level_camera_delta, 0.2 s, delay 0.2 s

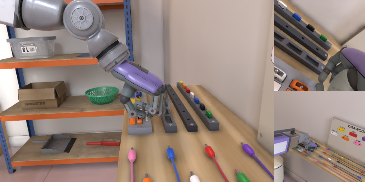R 12 185 416, -4 100 0, 100 4 -7, 0, tips 17 39 103, 19 56 103, 6 35 83, -8 31 75, -18 32 67. Base. Camera 212, -1 28 96, 100 5 0

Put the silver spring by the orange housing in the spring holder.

R524487555500500500501t500501500i499500500m500500500r500500499l501500501 B500500500
